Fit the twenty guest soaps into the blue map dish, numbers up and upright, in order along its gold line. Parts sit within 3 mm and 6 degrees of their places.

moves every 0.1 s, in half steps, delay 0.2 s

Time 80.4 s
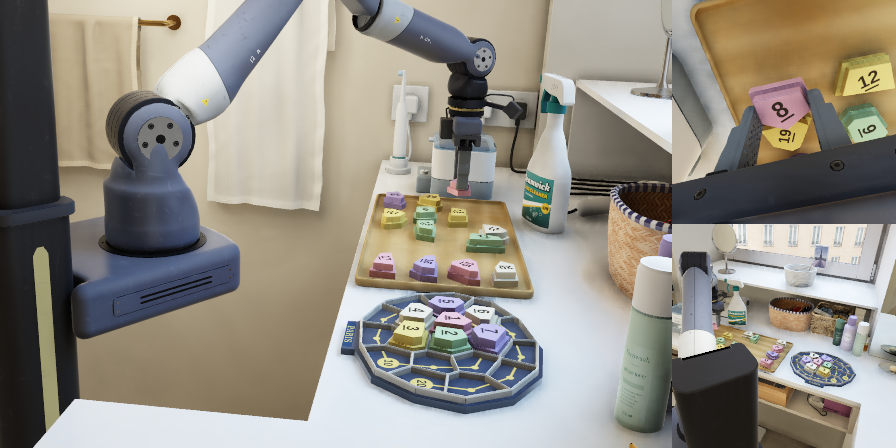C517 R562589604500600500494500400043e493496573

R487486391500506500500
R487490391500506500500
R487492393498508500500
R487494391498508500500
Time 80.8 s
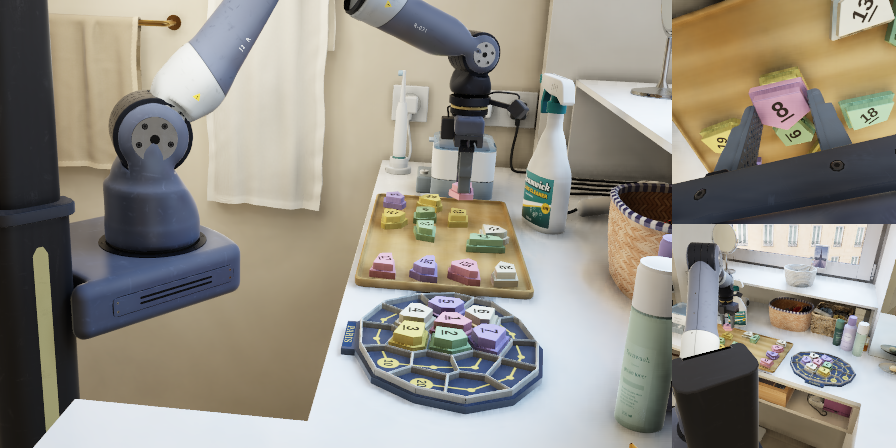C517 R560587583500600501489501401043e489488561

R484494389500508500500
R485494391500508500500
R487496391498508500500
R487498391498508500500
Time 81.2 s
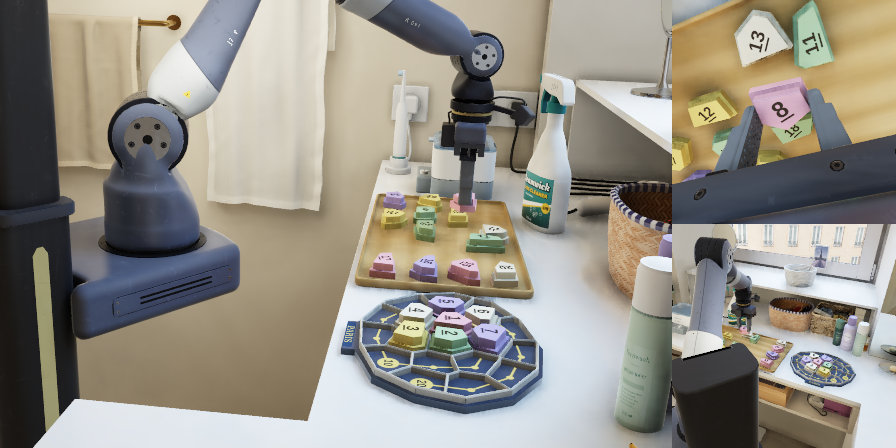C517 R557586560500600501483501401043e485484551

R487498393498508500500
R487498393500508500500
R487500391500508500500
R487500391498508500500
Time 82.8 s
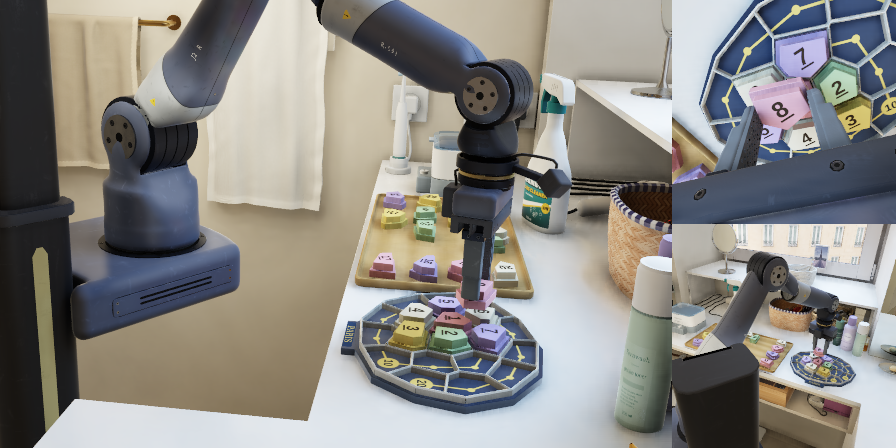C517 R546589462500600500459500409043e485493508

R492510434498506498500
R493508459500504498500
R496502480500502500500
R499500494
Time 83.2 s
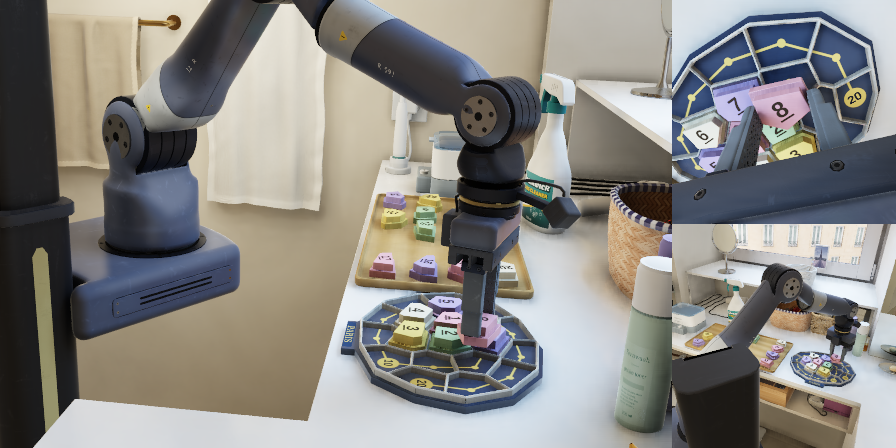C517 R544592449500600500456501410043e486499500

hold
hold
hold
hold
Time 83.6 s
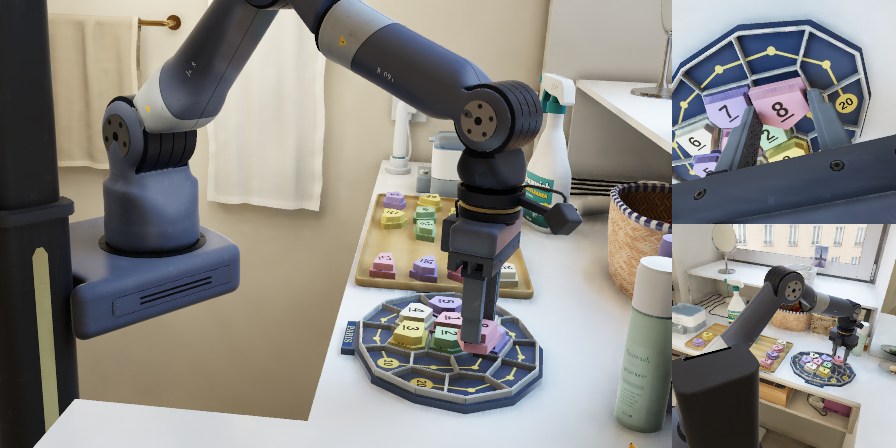C517 R544592449500600500456500410043e486500499

R500498504
R501498506
hold
hold
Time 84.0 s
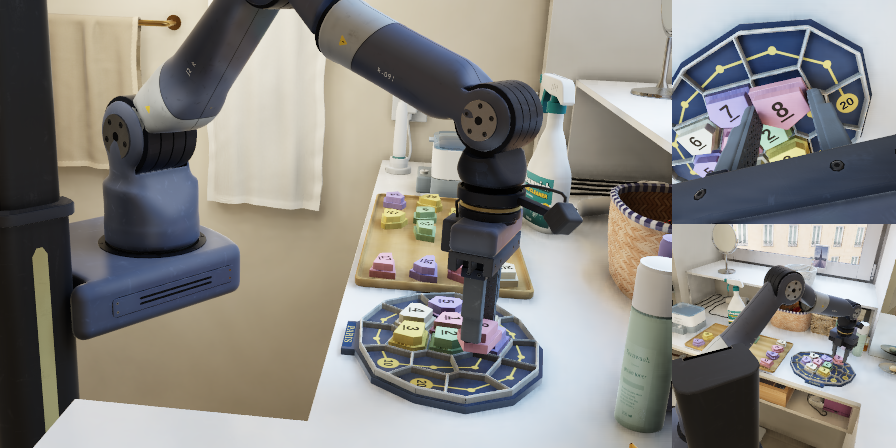C517 R544592449500600500456500410043e486499500

R498498502
hold
R498504502
R498520502
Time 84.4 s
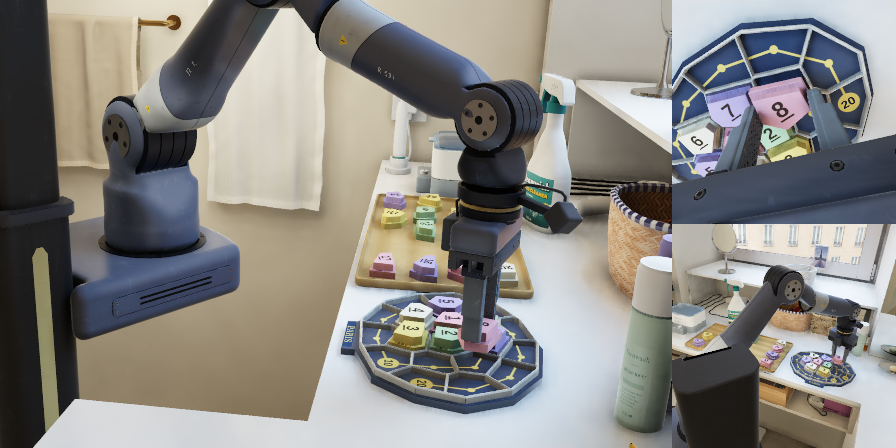C517 R544592449500600500456500410043e486499500

R496528502
R496526502
R498518502
R500512502
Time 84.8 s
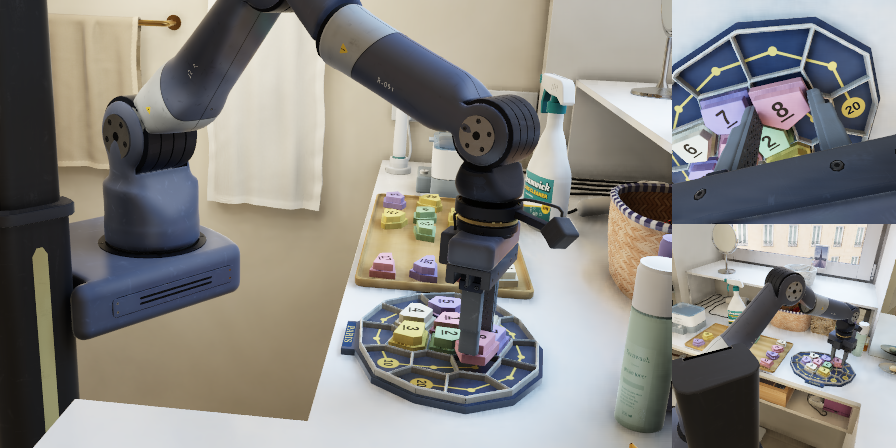C517 R544597450500600500456500410043e487501499

R500508502
R498506502
R498504502500500500510
R498500502500500500503
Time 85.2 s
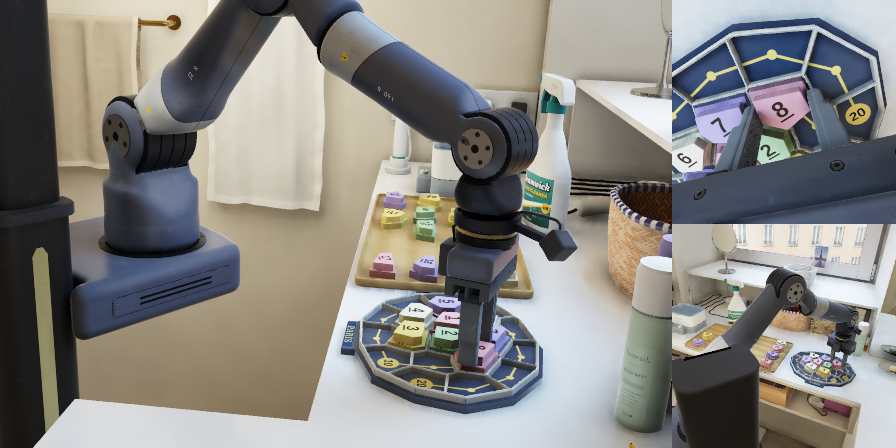C517 R544599450500600500456500410044e488502498

hold
R500500504
hold
hold
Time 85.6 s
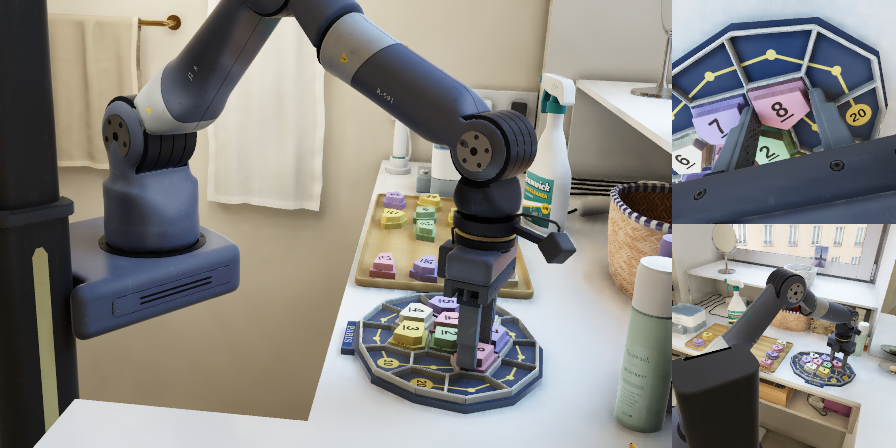C517 R544600450500600500456500410046e488502498

hold
hold
hold
R498476502
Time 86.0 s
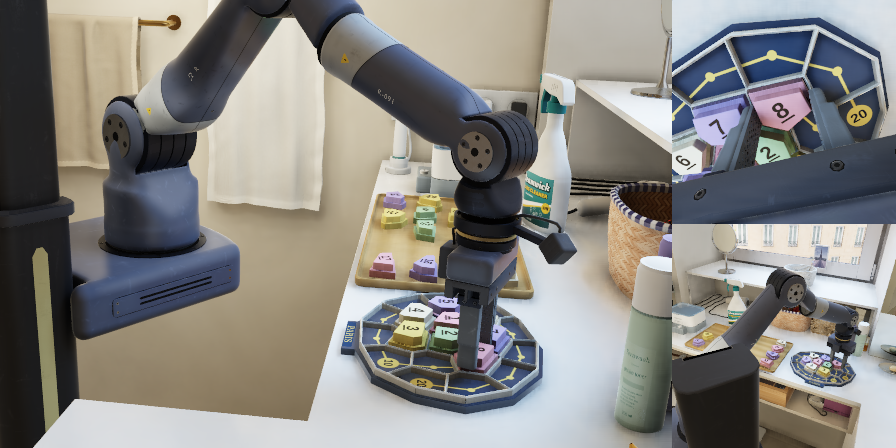C517 R544600450500600500456500410046e488502498

R499456506500502500500
R500456532500508500500
R500468563500516500500
R501476589500522500500
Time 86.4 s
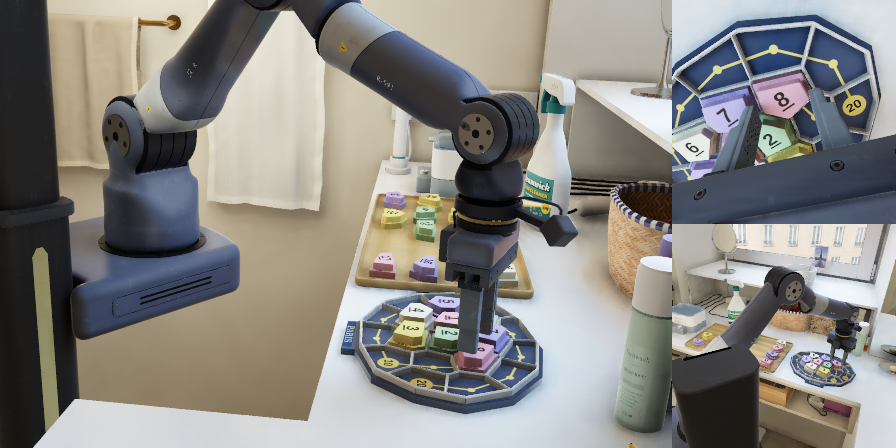C517 R544593452500600500453500412046e486498501

R501480605500524500500
R500486611500524500500
R500488613500526500500
R501490611500526500500
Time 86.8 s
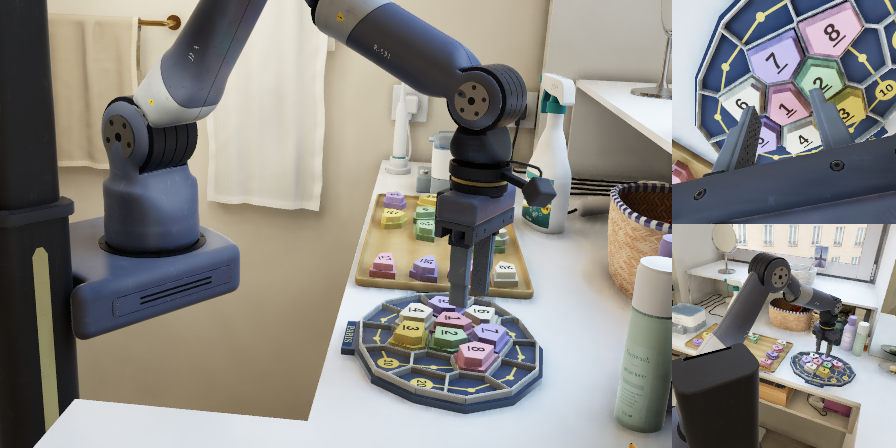C517 R544589473500600500439500421046e483489513

R502492613502526500500
R500494611502526500500
R500496611500526500500
R501496611500526500500
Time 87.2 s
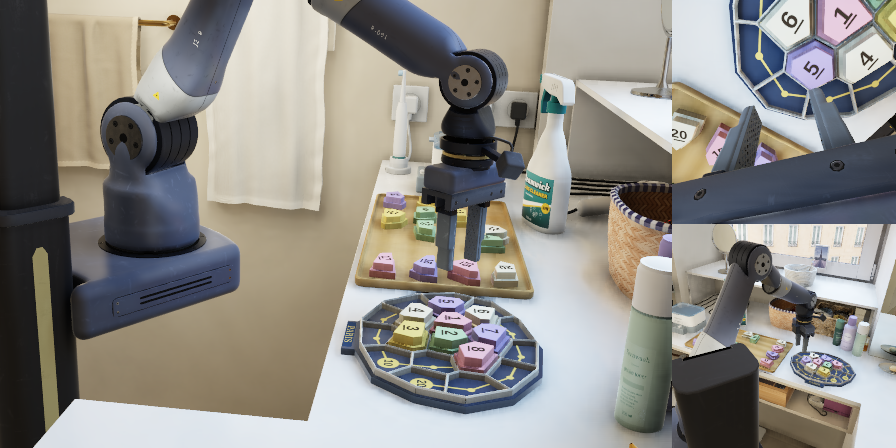C517 R545588498500600500424500435046e480483525

R501498609502526500500
R500498611502526498500
R499500609502526500500
R500500611502526500500
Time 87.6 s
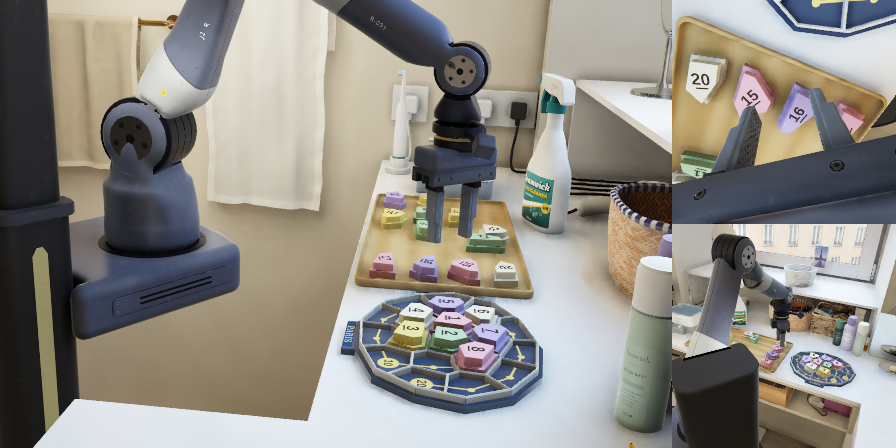C517 R545587522500600499413500451046e478480536

R501502611502526500500
R501502611502526500500
R501502609502526500500
R501504611500526500500
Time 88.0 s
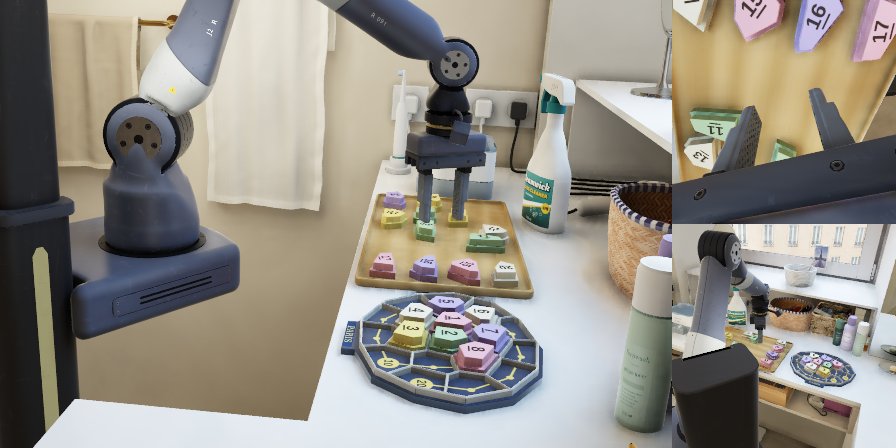C517 R545588548500600500404500471046e477479545

R500506611500526500500
R500508611502526500500
R501508609502528500500
R501512603502528500500
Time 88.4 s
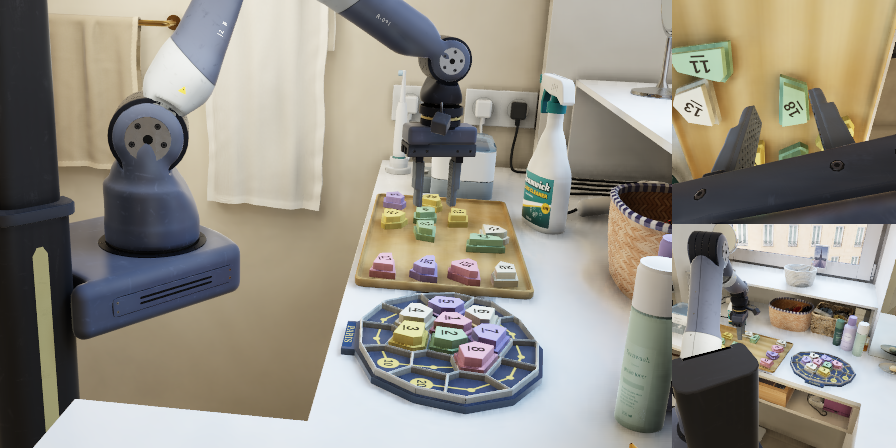C517 R545589573500600499400500490046e479481555

R500514595502526500500
R500512568502522500500
R499508542502516500500
R498504520
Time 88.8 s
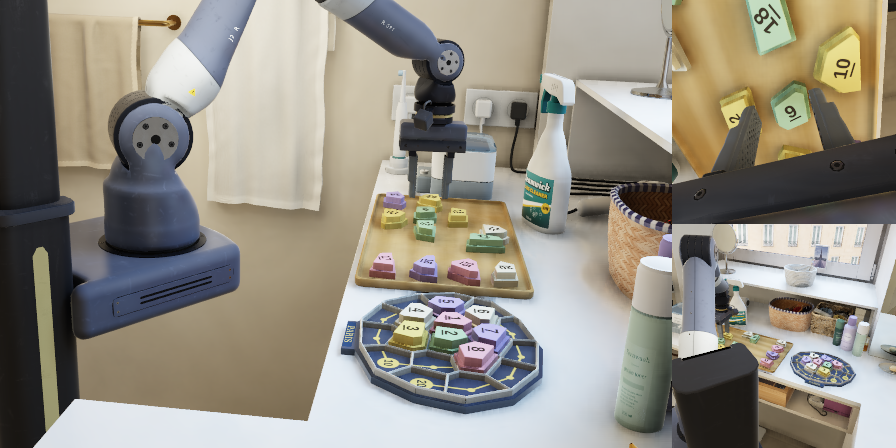C517 R545592590500600500400500509046e482484564

R499500506500502500500
hold
hold
hold
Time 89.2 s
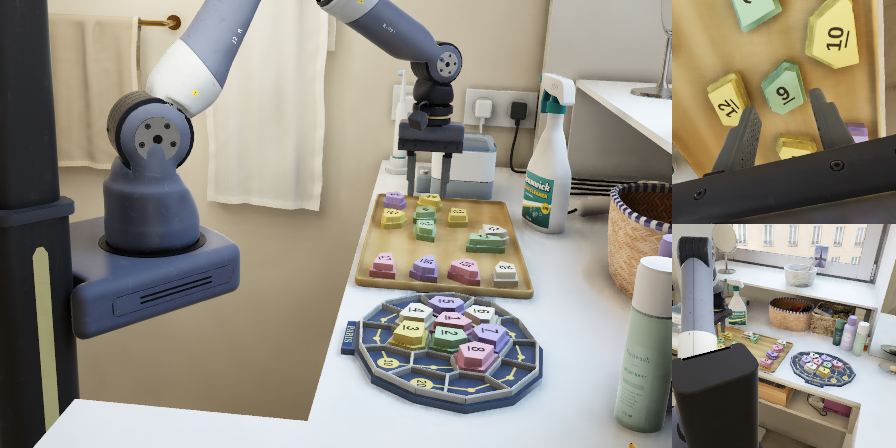C517 R545592592500600500401500511046e483485565

hold
R500500496
R499500494
hold
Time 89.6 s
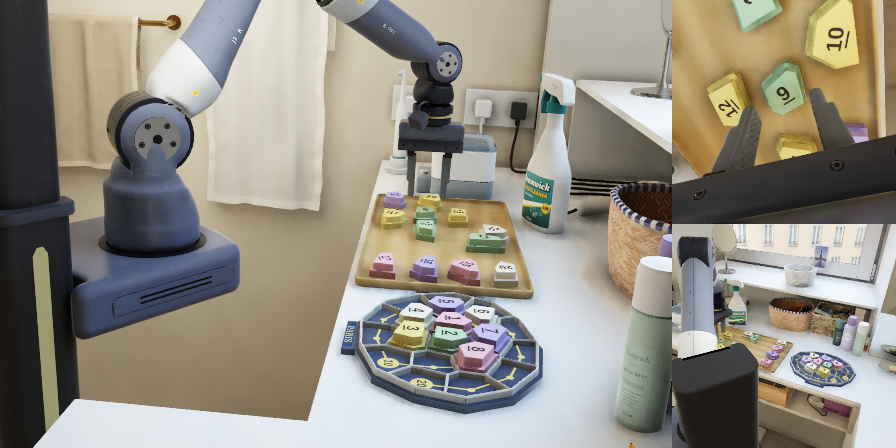C517 R545593592500600500401500511046e483485565

hold
hold
R498518500
R498534500
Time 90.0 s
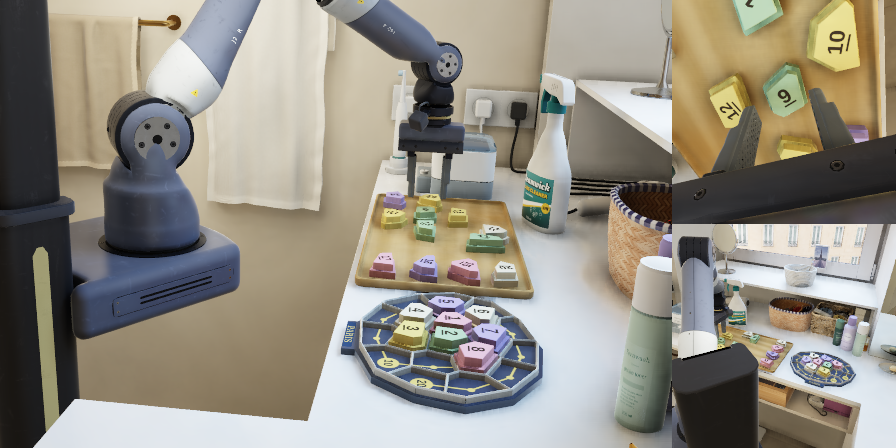C517 R545593591500600500401500511046e483485565

R498536500
R498526500
R500514500
hold
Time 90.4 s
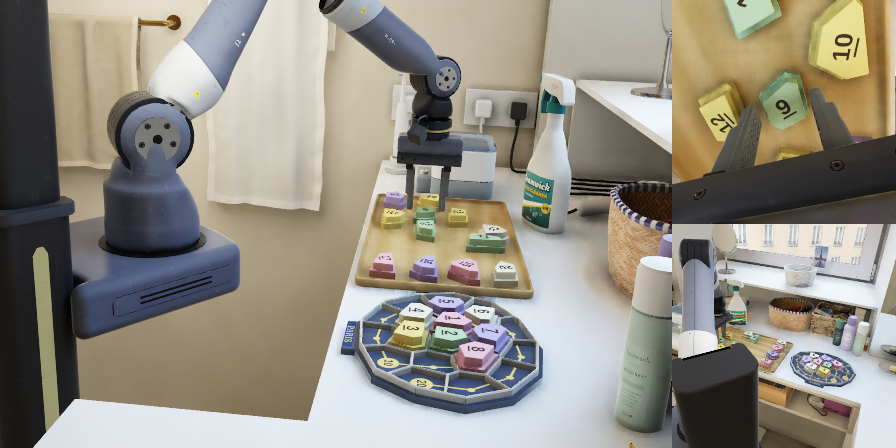C517 R545599592500600500401500511046e486487566

hold
R498498498500500500483
hold
hold
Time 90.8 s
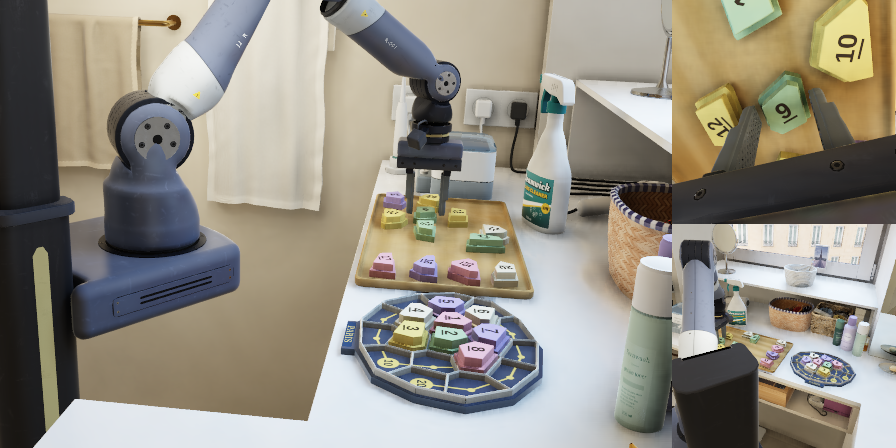C517 R545600592500600500401500511043e486488566

hold
hold
hold
R500486500500500500495
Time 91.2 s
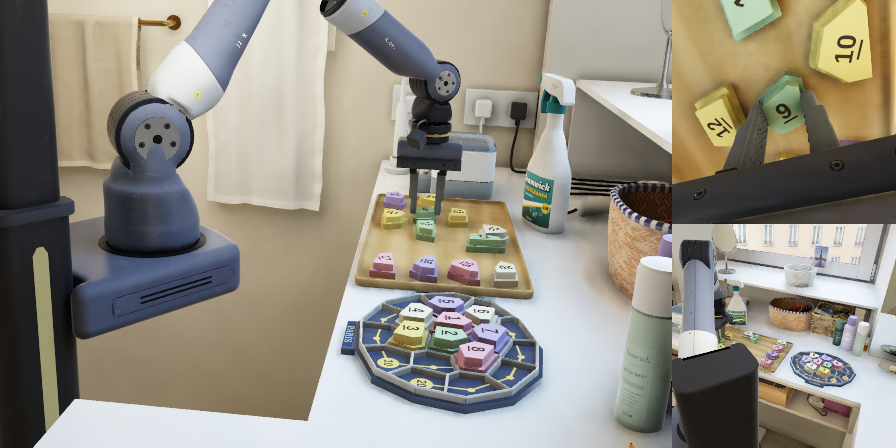C517 R545600592500600500401500511032e486488566

R500474500
R500462498
R499458494
R496462468500492500500
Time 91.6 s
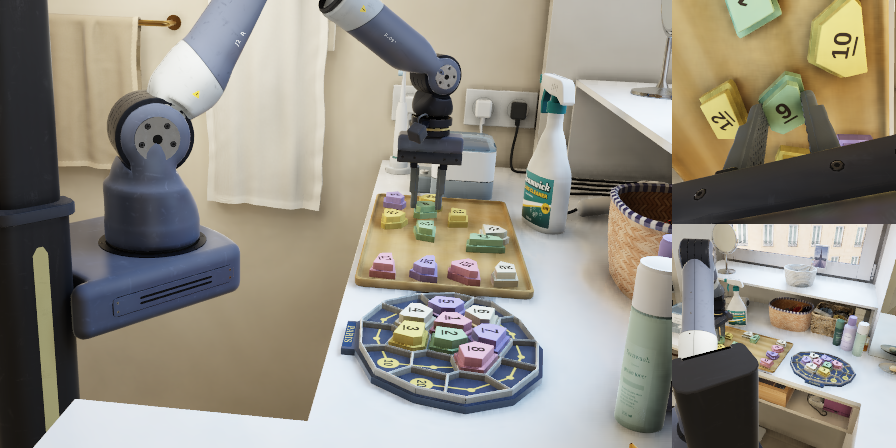C517 R545594592500600500401500511032e484486566

R494468436500484500500
R491476408500478500500
R489482395500476500500
R491486390500474500500
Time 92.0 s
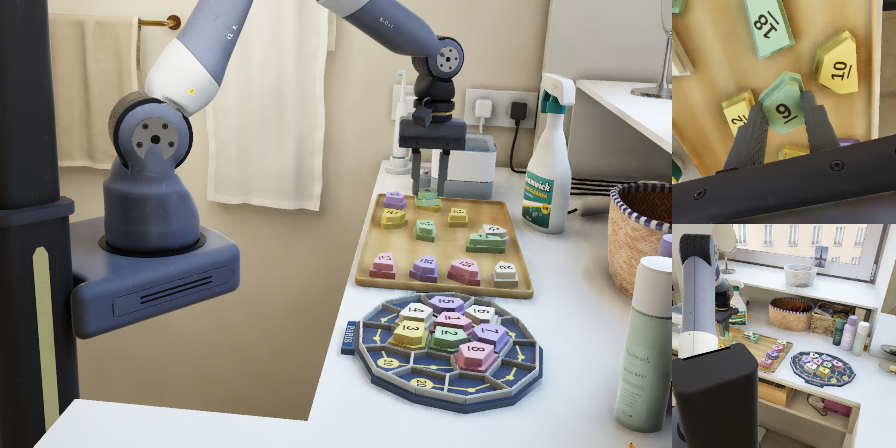C517 R544588577500600500400500498032e479481559

R490490386500472500500
R490494386498472500500
R490494388498474500500
R490496388498474500500
